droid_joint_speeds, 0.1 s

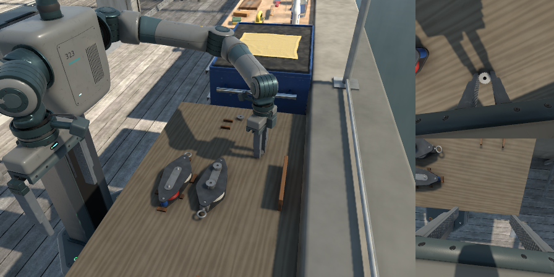R joints -2 116 7 123 -66 80 -147, 410 -470 262, 0 0 -100, 0 -100 0, 128. L joints 80 20 -89 74 -99 85 38, 702 93 14, 1 -1 -100, 29 96 0, 28. Torso joints 714. Base. Camera 834 -784 739, -28 75 -60, 95 32 -4

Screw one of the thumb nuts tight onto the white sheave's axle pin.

[0.01, 0.00, -0.01, 0.01, 0.00, 0.00, 0.00, 0.00, 0.14, 0.02, 0.06, 0.11, 0.09, 0.15, 0.12, 0.86, 0.000, 0.000, 0.000, 0.00]
